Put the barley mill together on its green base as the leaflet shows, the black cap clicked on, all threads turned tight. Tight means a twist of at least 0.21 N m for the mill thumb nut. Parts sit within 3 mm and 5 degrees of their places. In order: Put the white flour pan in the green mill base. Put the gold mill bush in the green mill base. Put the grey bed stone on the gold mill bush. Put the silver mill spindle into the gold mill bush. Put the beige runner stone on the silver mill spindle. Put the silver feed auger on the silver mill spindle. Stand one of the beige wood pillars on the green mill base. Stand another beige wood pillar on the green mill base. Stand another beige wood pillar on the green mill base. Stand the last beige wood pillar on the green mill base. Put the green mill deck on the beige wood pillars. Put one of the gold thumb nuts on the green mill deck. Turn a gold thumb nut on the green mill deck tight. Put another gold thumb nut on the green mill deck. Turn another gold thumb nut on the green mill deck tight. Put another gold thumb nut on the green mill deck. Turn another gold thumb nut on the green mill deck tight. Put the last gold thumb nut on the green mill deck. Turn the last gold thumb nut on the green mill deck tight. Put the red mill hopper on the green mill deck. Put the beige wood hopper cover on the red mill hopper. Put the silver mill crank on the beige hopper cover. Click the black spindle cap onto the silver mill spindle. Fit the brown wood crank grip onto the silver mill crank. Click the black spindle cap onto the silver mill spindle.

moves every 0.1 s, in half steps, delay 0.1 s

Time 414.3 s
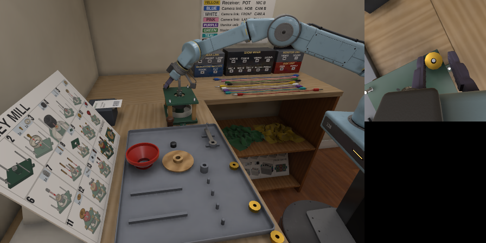C530 R477587474438579506511500599036e583524447

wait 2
R504500495500472500500
R507500492500446500500
R510498501500436500500
R505498502500440500487
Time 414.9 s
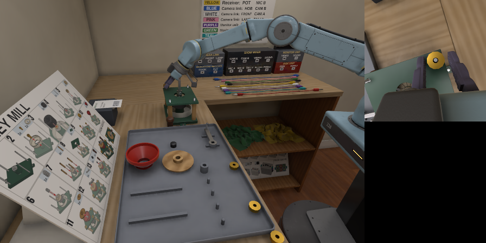C530 R478587473439579495491500600036e585526453

R505500504498462501500
hold
R502498499500496500500
hold
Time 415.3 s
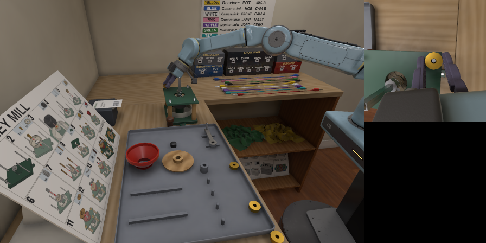C530 R479587473442578477463500593028e585535460

R502498499500500500494
hold
hold
R497498499500528500500
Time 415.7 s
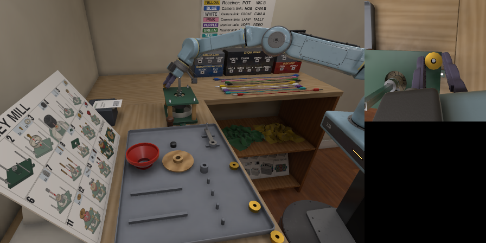C530 R479587473443578477462500593027e585536460

R494498501500554500500
R494500501500564500500
R494500501500560500510
R496498502500538500509
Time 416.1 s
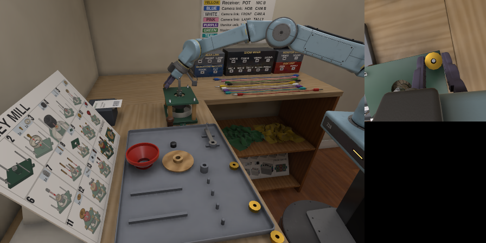C530 R478587473439578492487500599027e585527454

hold
R501500502
R502500499500496500500
R504502495499474498500
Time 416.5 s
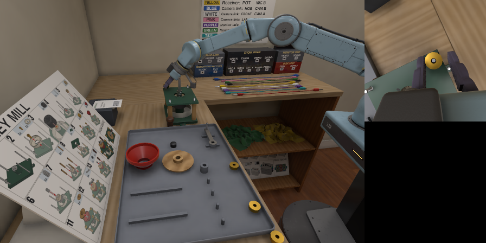C530 R477587474438578506510500600036e584524448

R506500494499450498500
R506500499500438500500
R507498501501440502488
R506500503498462501500
